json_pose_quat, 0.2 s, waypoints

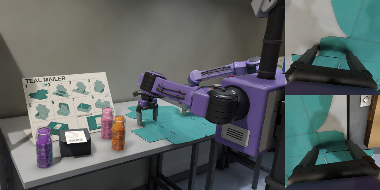R 595 -252 821, 0 6 -100, -6 -100 -6, 94. L 617 71 822, -1 -6 -100, -6 -100 6, 94. Base. Camera -429 1008 1347, 73 -63 -26, -64 -77 5
{"right": {"position": [0.595, -0.252, 0.821], "rotation": [0.031, -0.999, 0.030, -0.001], "gripper": 0.094}, "left": {"position": [0.617, 0.071, 0.822], "rotation": [0.032, 0.999, -0.032, -0.002], "gripper": 0.094}, "base": [0.000, 0.000, 0.000]}

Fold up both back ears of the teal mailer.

{"right": {"position": [0.594, -0.248, 0.809], "rotation": [0.035, -0.999, 0.026, 0.000]}, "left": {"position": [0.617, 0.069, 0.810], "rotation": [0.035, 0.999, -0.029, 0.000]}, "base": [0.000, 0.000, -0.001]}
